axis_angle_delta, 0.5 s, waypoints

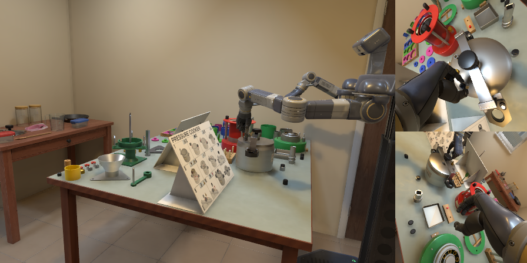R 370 -341 290, 0 0 -100, 79 62 0, 25, tips 15 27 124, 23 67 126, 6 67 125, -10 40 66, -21 39 59. L 581 63 179, -4 26 -97, -17 95 26, 9, tips 17 -30 124, 16 -62 126, 7 -45 63, -10 -42 56, -22 -41 51. Base. Camera 368 1457 493, 32 -92 -21, -94 -33 4

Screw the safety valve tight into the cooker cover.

right position: 0.0 0.0 0.0; gripper: 2.5; thumb: 0.0 0.0 0.0; index: 0.0 0.0 0.0; middle: 0.0 0.0 0.0; ring: 0.0 0.0 0.0; little: 0.0 0.0 0.0
left position: -0.1 0.0 0.1; rotation: 0.00 0.00 -1.00 17.6; gripper: 0.0; thumb: 0.0 -1.6 -0.5; index: 0.2 1.7 -0.6; middle: 0.0 0.0 0.0; ring: 0.0 0.0 0.0; little: 0.1 0.1 0.0
base: 0.0 0.0 0.0
